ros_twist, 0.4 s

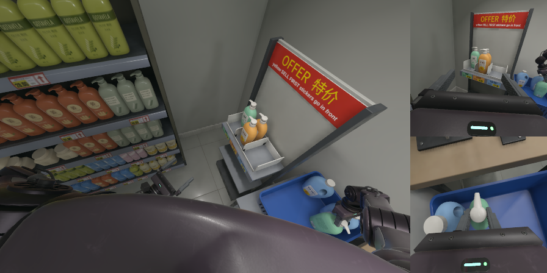R 263 -656 205, -46 -19 -87, -38 93 -1, 35. L 307 151 434, 81 -59 0, -59 -81 0, 110. Base. Camera 122 12 1019, 54 10 -84, 19 -98 0

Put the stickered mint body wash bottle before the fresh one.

right_twist: {linear: {x: 0.001, y: 0.001, z: 0.017}, angular: {x: 0.00, y: 0.01, z: 0.08}}
right_gripper: {position: 0.025}
left_twist: {linear: {x: 0.001, y: -0.001, z: 0.000}, angular: {x: 0.00, y: 0.00, z: 0.00}}
left_gripper: {position: 0.110}
cmd_vel: {linear: {x: 0.000, y: 0.000}, angular: {z: 0.000}}
